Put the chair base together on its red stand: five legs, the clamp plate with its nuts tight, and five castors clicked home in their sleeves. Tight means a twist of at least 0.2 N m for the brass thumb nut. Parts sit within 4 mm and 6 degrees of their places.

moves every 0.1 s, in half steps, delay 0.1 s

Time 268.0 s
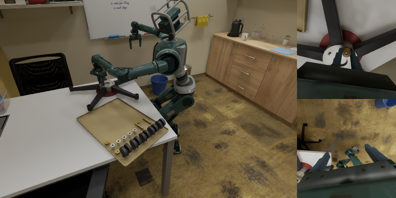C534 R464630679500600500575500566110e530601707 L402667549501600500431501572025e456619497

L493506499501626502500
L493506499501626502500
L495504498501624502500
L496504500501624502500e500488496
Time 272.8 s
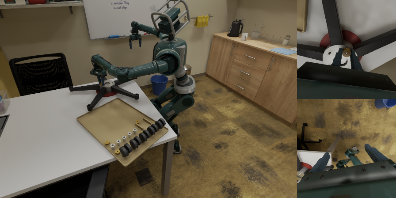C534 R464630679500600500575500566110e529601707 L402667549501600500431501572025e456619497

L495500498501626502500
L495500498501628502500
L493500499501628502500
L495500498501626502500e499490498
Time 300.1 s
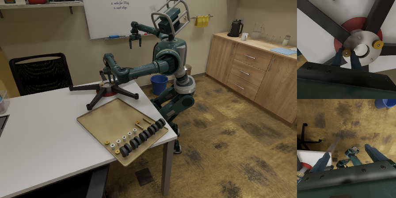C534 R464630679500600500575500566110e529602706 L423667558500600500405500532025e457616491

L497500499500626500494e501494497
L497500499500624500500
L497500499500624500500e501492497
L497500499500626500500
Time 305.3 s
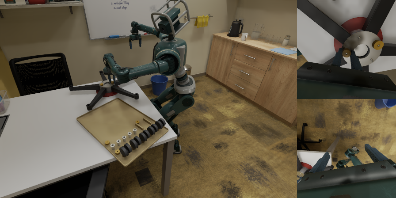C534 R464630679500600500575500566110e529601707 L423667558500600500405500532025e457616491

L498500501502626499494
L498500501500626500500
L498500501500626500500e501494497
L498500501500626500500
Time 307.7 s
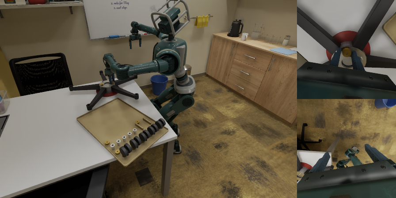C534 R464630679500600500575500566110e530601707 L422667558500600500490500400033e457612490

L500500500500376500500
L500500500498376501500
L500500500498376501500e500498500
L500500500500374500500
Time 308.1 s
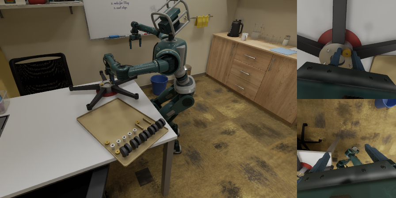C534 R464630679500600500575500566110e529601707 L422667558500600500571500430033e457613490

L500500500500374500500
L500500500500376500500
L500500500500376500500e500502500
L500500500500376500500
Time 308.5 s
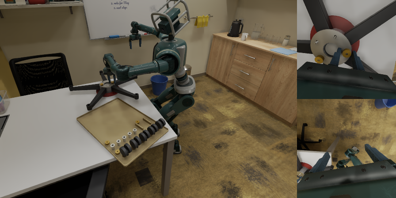C534 R464630679500600500575500566110e529601706 L422667558500600500597500523033e457613490

L500500500500374500500
L500500500500374500500
L500500500500376500500e500500500
L500502500500376500500
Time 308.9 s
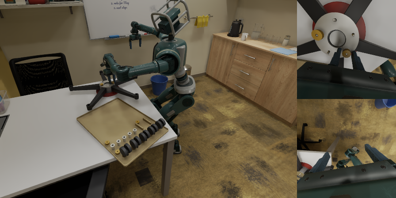C534 R464630679500600500575500566110e529601706 L422667558500600500542500591033e457614490

L500500500498376501500
L502500499500376500500
L500500500500376500500e499504503
L500500500500374500500
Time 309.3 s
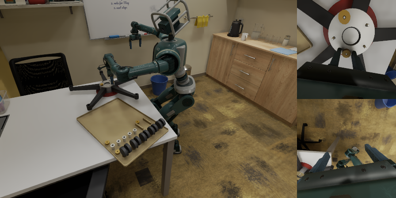C534 R464630679500600500575500566110e529601706 L422667558500600500466500594033e457616490

L500500500500376500500
L500500500501376502500
L500500500498376501500e499502503
L500500500500382500500
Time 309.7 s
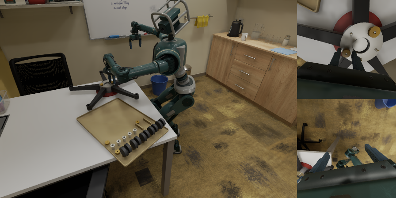C534 R464630679500600500575500566110e529601707 L422667558500600500405500532033e457617491

L500500500500424500500
hold
L501500502500496500500
hold
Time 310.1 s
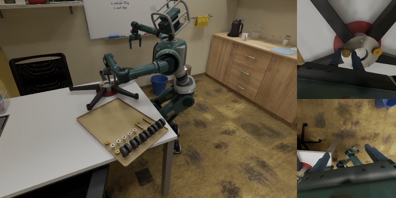C534 R464630679500600500575500566110e529601706 L422667558500600500401500488033e457617491

hold
L500500500500550500474
L500500500500600500500e498492501
L500500500500624500500
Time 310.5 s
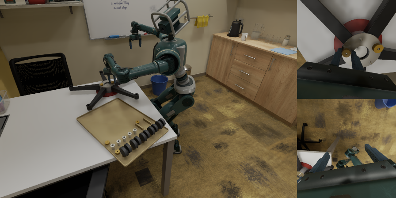C534 R464630679500600500575500566110e529601707 L423667558500600500402500522025e457617491

L497500499500624500500
L497500499500624500500e501492497
L497500499500624500500
L497500499500624500500
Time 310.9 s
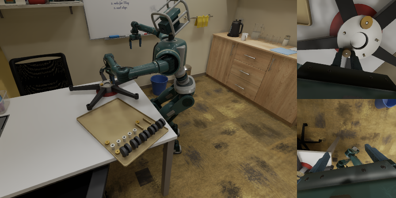C534 R464630679500600500575500566110e529601707 L423667558500600500466500594025e457615490

L497500499500624500500e498490501
L497500499500624500500
L497500499500626500500
L498500501500626500500
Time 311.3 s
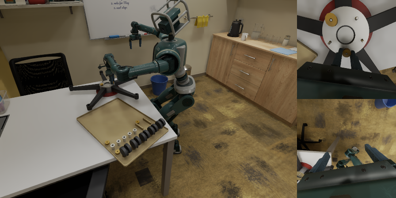C534 R464630679500600500575500566110e529601706 L423667557500600500543500590025e457614490

L496500502500624500500e497490504
L496500502500624500500
L498500501500626500500
L498500501500626500500
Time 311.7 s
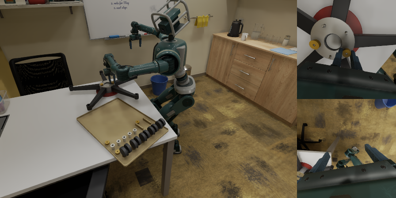C534 R464630679500600500575500566110e529602706 L423667557500600500597500523025e457613490

L498500501500624500500e500494500
L498500501500624500500
L499500503499624498500
L499500503499626498500
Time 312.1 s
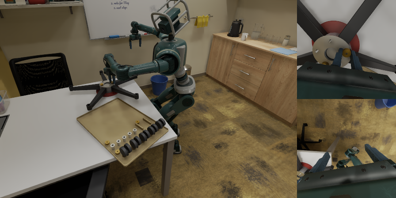C534 R464630679500600500575500566110e529601706 L422667557500600500579500439025e457613490

L499500503500626500500e500494500
L498498501500626500500
L500498500500626500500
L500498500500626500500e501494497
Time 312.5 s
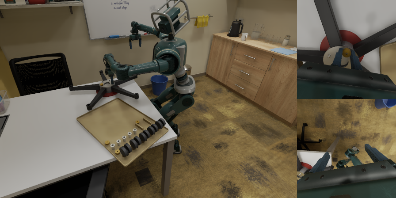C534 R464630679500600500575500566110e530601707 L422667558500600500502500400025e457612490

L500498500500618500500
L500500500500576500500
L500500500500530500500
hold
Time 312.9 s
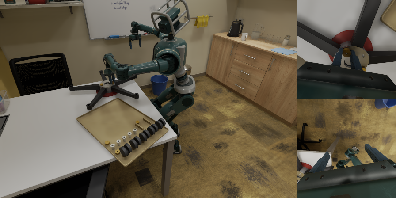C534 R464630679500600500575500566110e530601707 L422667558500600500450500414024e457611490

L500500500499504498500
hold
hold
L500500500500502500512
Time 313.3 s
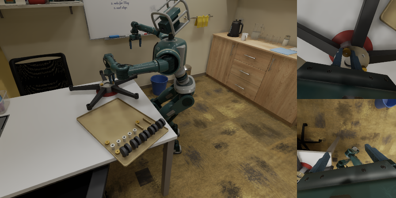C534 R464630679500600500575500566110e530601707 L422667558500600500449500414024e457611490

hold
hold
hold
L500498500
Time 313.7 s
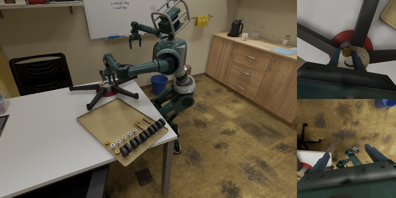C534 R464630679500600500575500566110e530601707 L422667558500600500448500414036e457611490

L500488500
L501474497
L502458486500490500500
L504450469500474500500
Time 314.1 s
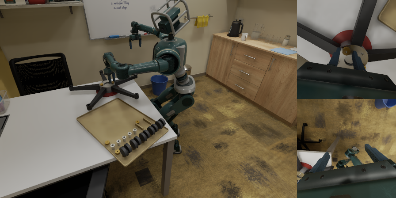C534 R464630679500600500575500566110e530601707 L422662557500600500450500413036e457609489

L508462437500448500500
L512482406500424500500e540488421
L513500383500406500500
L515510373500398500500
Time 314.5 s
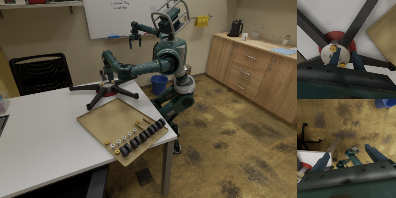C534 R464630679500600500575500566110e530601707 L425658535500600500507500400036e464607474

L516516370501394497500
L516516370502394499500
L516516370500394500500
L515516368499394498500
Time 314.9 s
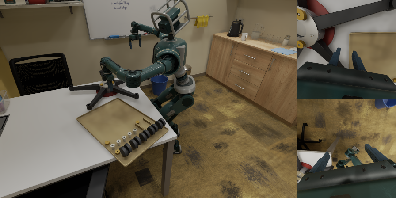C534 R464630679500600500575500566110e530601707 L427661511499600501568501427036e480609456

L515514368499394498500e575498445
L516516370499394498500e574496452
L516514370499396498500e572498460
L516516370499396498500e567500468
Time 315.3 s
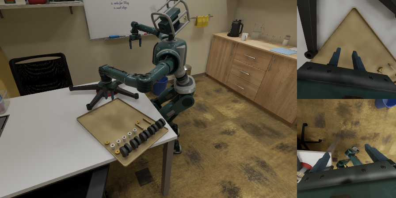C534 R464630679500600500575500566110e529602706 L430664484500600500600500494036e496609446

L514516371500394500500
L514516371500394500500
L515514368500394500500
L515514368499394498500
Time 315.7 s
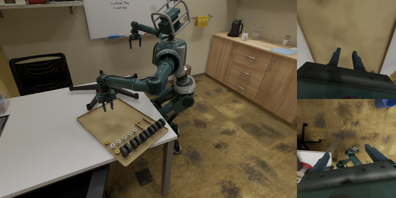C534 R464630679500600500575500566110e529601706 L433667456500600501576500565036e507609441

L516514370499394498500
L514516371500396500500
L515516368500396500500
L514516371500398500500
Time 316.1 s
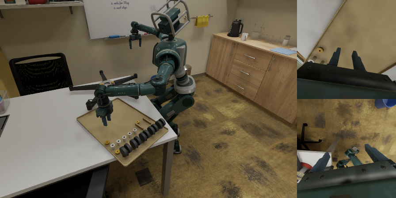C534 R464630679500600500575500566110e529601706 L436670429500600501509499600036e511610441

L513522390497410499500
L509528412497428499500
L504528446498456501500
L501524475498480501500
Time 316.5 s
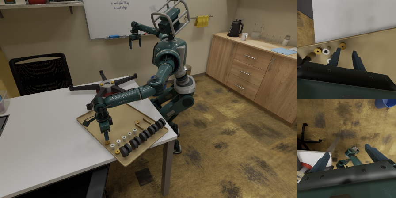C534 R464630679500600500575500566110e529601706 L438675410500600501458499591036e506612442

L501514493498494501500
L499506498500498500500
hold
hold
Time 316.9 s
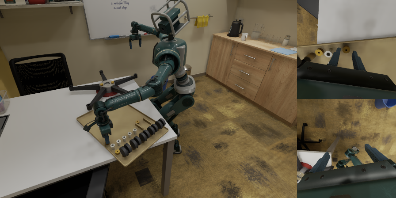C534 R464630679500600500575500566110e529601706 L438677409500600500455500589036e505612442

hold
hold
L503512501
L503524501
L503530501
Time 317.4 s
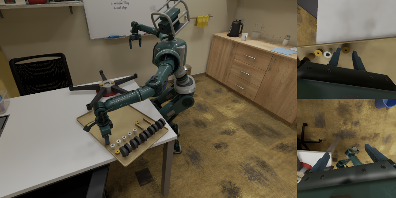C534 R464630679500600500575500566110e529601707 L439680409500600500455500589036e506613442

L502528499e496498500
L500518500
hold
hold
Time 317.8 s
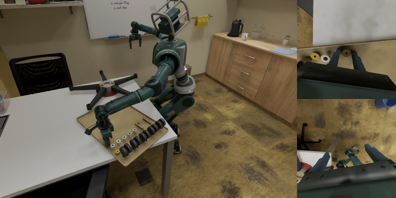C534 R464630679500600500575500566110e529602706 L439684409500600500455500589036e505612442

hold
L500500500500500500484
hold
hold
hold
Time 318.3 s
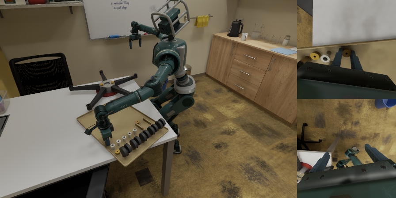C534 R464630679500600500575500566110e529602706 L439684409500600500455500589025e505612442

hold
L500500500500500500495
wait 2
L500488500
L498474505
L495460525500494500500
L488456551500484500500
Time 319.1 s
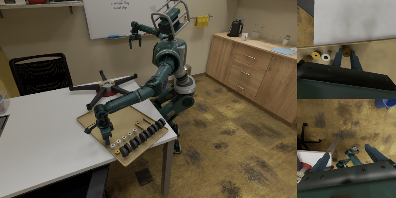C534 R464630679500600500575500566110e529602706 L438680410500600500455500589024e506611442

L479462585499474498500
L471472614502468499500
L467478628502466499500
L467480632502464499500
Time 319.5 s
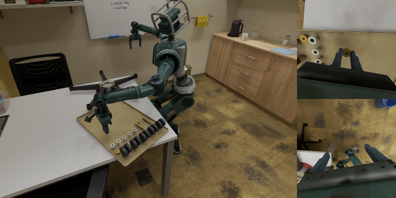C534 R464630679500600500575500566110e529602706 L433672433500600500436500577024e508610441

L464480634502462499500
L465480633502462499500
L466480630502462499500
L467480632502462499500e442494523
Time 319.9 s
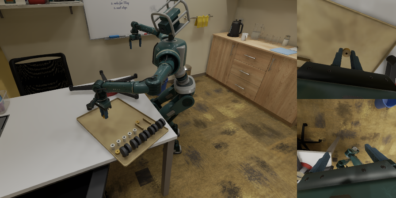C534 R464630679500600500575500566110e529602706 L427668457500600500420500560024e500610444

L465480633500462500500e435492531
L465480633500462500500e430496539
L467482632500462500500e428496544
L466480630502462499500
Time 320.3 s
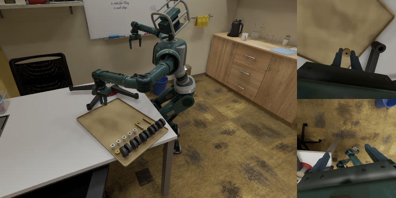C534 R464630679500600500575500566110e529601707 L419664488500600500405500533024e486609452

L466480630500462500500
L464480631500462500500
L465480633500462500500
Re500500500 L466480630500462500500e431488588
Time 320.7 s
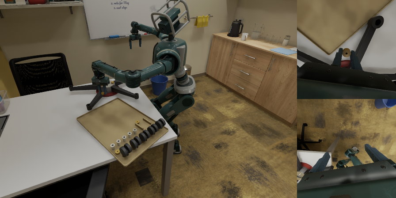C534 R464630679500600500575500566110e529601706 L412660516500600500400500506024e470609467

L464480631501462502500e435482597
L464480631501462502500
L467486632500462500500
L467492628501464502500
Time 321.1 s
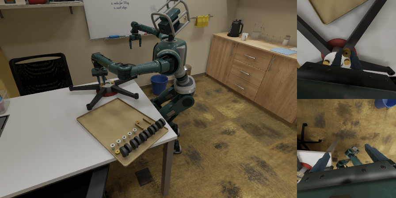C534 R464630679500600500575500566110e529602706 L406657540501600500402501482024e457606489

L471508610501470502500
L478522584501476502500
L486528548501484502500
L492524520
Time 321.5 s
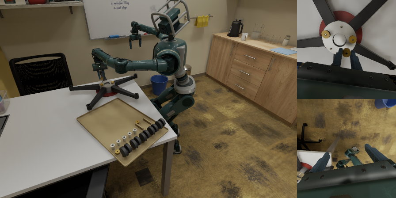C534 R464630679500600500575500566110e529602706 L401659561500600500407500462024e453608507

L497516504500498500500
hold
hold
L500500500
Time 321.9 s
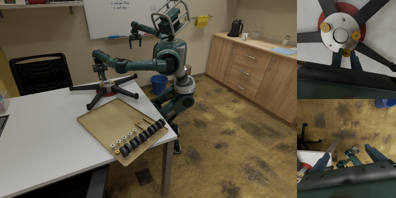C534 R464630679500600500575500566110e529602706 L401662562500600500408500460024e453609508

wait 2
L498506501
L499512503
L499516503
L500514500
hold
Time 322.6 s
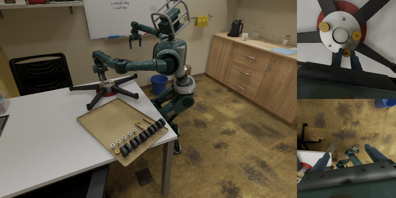C534 R464630679500600500575500566110e529602706 L401664563500600500408500460024e453610508

L500506500
hold
hold
hold
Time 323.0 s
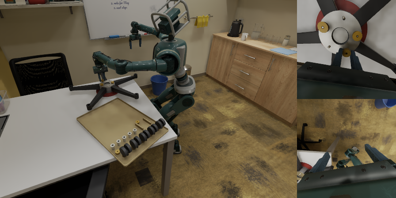C534 R464630679500600500575500566110e529602706 L401665563500600500408500460024e453610508

L497504499500550500500e502496499
L497510499500600500500
L497512499500622500500
L497512499501624502500e499502498
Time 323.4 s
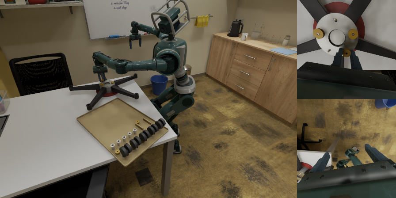C534 R464630679500600500575500566110e530601707 L401666563501600500400501505024e453611508

L496506500501624502500e498494501
L494506501499624503500
L494506501499624503500
L494506501501626502500
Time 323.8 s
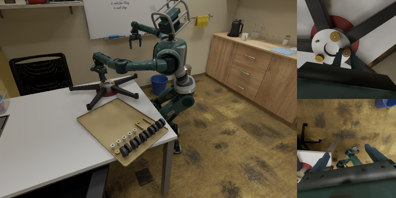C534 R464630679500600500575500566110e529601706 L401667563500600500441500581024e453610508

L494506501500626500500e501496502
L493506504501624502500
L493506504501624502500
L493506504501624502500
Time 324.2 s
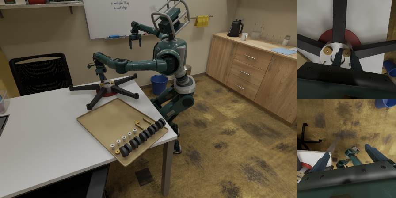C534 R464630679500600500575500566110e529602706 L401667563501600500526500597024e453610509

L493506504501626502500e499496503
L494506505501624502500
L496506505501624502500
L496504505501626502500
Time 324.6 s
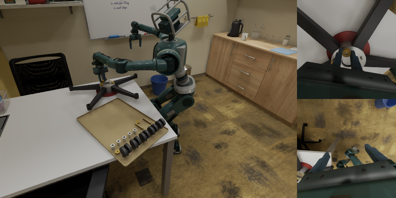C534 R464630679500600500575500566110e529601706 L401667563501600499592500540024e453610509

L496504505503626501500
L497504506503626501500e500500500
L498504505503624501500
L498506505501624502500
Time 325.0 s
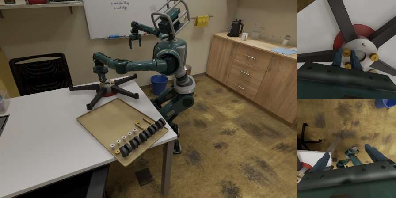C534 R464630679500600500575500566110e530601707 L401667563500600499588499453024e453610508

L497506504500624500500e502498499
L499506503500626500500
L499504503502626499500
L499504503502610499510
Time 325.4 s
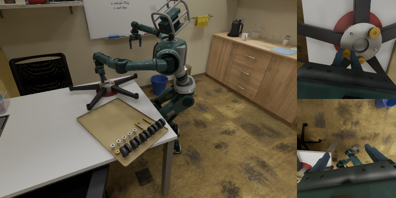C534 R464630679500600500575500566110e529601707 L401667563500600499519499402024e453610508

L497502504500526500508e501494502
L496498502501434502500
L497494499501386502500
L500498500502376499500
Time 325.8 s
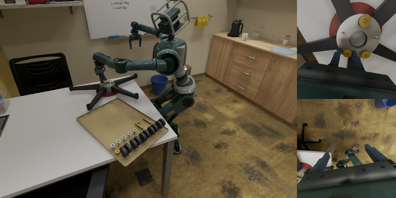C534 R464630679500600500575500566110e529601707 L400667563500600500519500402032e453609508

L500500500502374499500
L500500500500374500500e500496500
L500500500500376500500
L500500500500376500500
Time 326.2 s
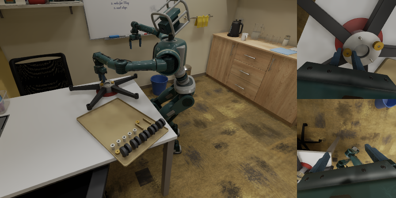C534 R464630679500600500575500566110e529601706 L400667563500600500589500454032e453609508

L500502500500376500500
L500500500502376499500e498496501
L500500500502374499500
L500498500500374500500
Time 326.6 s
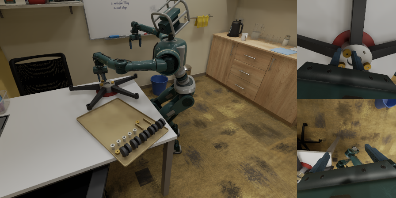C534 R464630679500600500575500566110e529602706 L400667563500600500592500540032e453609508

L502500499500376500500
L500500500500376500500e500496500
L500500500502376499500
L500500500500376500500
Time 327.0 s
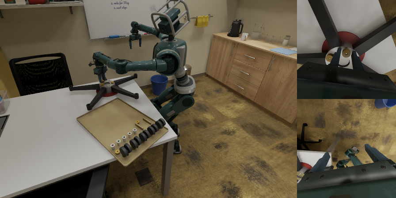C534 R464630679500600500575500566110e529602706 L400667563500600500526500597032e453609508

L500502500500374500500
L500500500500374500500
L500500500502376499500e501496497
L500500500500376500500
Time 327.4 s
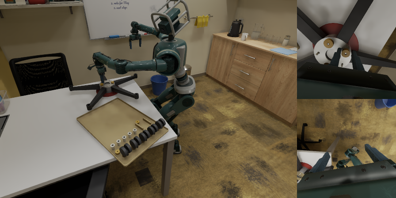C534 R464630679500600500575500566110e529602706 L400667563500600500441500580032e453610509

L500500500500376500500
L501500502500376500500
L500500500501376502500e499502498
L500500500501392502487
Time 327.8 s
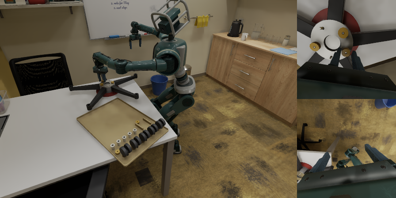C534 R464630679500600500575500566110e529601707 L400667563500600500400500504032e453610509

L499500498500474500500
L500500500500564500500e498494501
L497500499500614500500
L497500499500626500500
